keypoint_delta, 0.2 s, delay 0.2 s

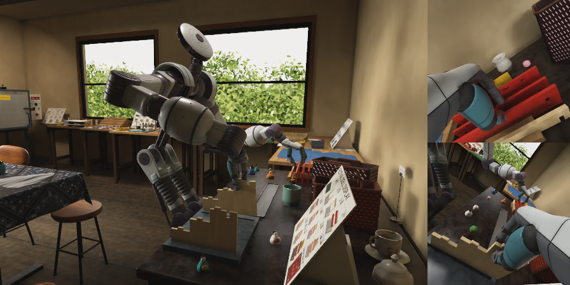R 102 329 1067, 9 98 17, 34 -19 92, 4, tips 22 44 153, 30 68 155, 6 69 154. L 533 390 1715, 20 98 -7, -91 21 34, 15, tips 22 -40 153, 30 -76 155, 6 -76 154. Base. Camera 496, 0 15 99, 100 -1 0

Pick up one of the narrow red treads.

R498510496503500506500501498t503516495i500489496m500495498 L500530500505499499497500502t500499500i500501500m500501500 B500500500
